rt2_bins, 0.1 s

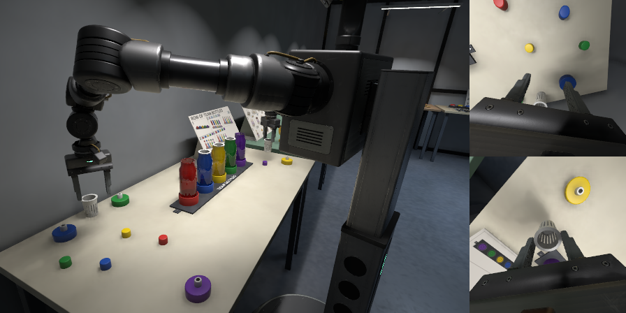R 535 -431 131, -1 0 -100, -98 21 1, 52. L 529 530 156, 0 0 -100, 27 96 0, 66. Base. Camera -213 800 537, 59 -73 -34, -77 -64 4

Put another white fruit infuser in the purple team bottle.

0 128 128 128 128 128 128 157 128 128 128 128 128 128 102 132 128 123
